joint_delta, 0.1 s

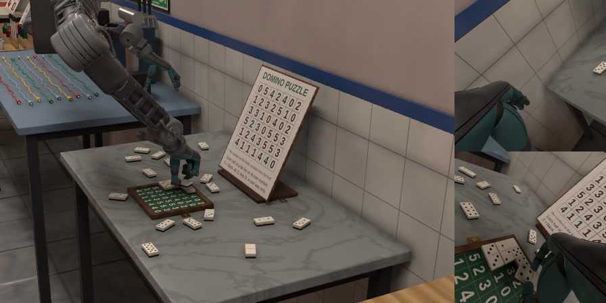R joints 28 86 -80 117 69 -11 -17, 316 -326 46, -1 -1 -100, 65 76 -1, 11, tips 18 28 107, 18 64 108, 7 45 63, -10 43 56. L joints -58 41 24 144 26 -53 26, 295 352 155, 0 0 -100, -100 0 0, 96, tips 15 12 123, 21 -106 124, 4 -106 125, -13 -107 122. Torso joints 425. Camera 166 -2021 755, 15 93 -34, 99 -15 2

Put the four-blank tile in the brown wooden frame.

R454502543506239500817489t500505497i501494497m500500500r500500501
